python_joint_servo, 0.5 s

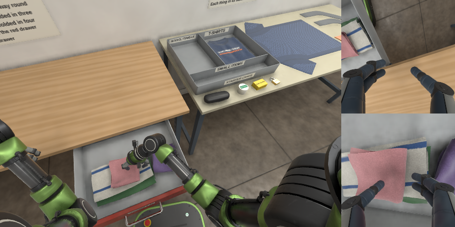R joints -36 0 98 47 -74 110, 382 118 730, 1 21 -98, 19 -96 -20, 58, tips 0 -38 145, 12 37 147, -12 37 147. L joints 35 11 126 -24 -100 -149, 422 503 939, 8 1 -100, 24 97 3, 53, tips 0 36 145, 12 -34 146, -12 -34 147. Torso joints 557. Base. Head -10 55. Camera 104 -11 1552, 56 -10 -82, -17 -99 0
right.servo_j([-0.621, 0.005, 1.706, 0.815, -1.298, 1.923])
right.gripper.move(0.058)
right.move_thumb(0.000, -0.038, 0.145)
right.move_index(0.012, 0.037, 0.147)
right.move_middle(-0.012, 0.037, 0.147)
left.servo_j([0.603, 0.187, 2.198, -0.416, -1.738, -2.599])
left.gripper.move(0.053)
left.move_thumb(0.000, 0.036, 0.145)
left.move_index(0.012, -0.034, 0.146)
left.move_middle(-0.012, -0.034, 0.147)
torso.move(0.557)
base.move(0.000, 0.000, 0.000)
head.move(-0.173, 0.959)

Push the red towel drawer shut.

right.servo_j([-0.685, -0.158, 2.065, 0.574, -1.280, 1.952])
right.gripper.move(0.027)
right.move_thumb(0.000, -0.022, 0.145)
right.move_index(0.012, 0.021, 0.147)
right.move_middle(-0.012, 0.021, 0.147)
left.move_index(0.012, -0.035, 0.147)
left.move_middle(-0.012, -0.035, 0.146)
head.move(-0.172, 0.961)
